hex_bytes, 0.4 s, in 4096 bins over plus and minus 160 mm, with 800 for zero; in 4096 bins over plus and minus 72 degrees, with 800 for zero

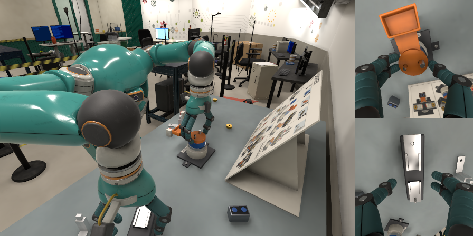R -84 341 187, 0 100 0, -99 0 12, 67, tips 0 -43 145, 12 42 147, -12 42 147. L 63 346 490, 0 100 0, 80 0 59, 55, tips 0 36 145, 12 -36 147, -12 -36 147. Base. Camera 433, -1 50 87, 100 2 0

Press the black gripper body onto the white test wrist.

8008008008008008007678008008008008008008008008008008008008008008007FE8008237FF8007EA8008007DC800800800800
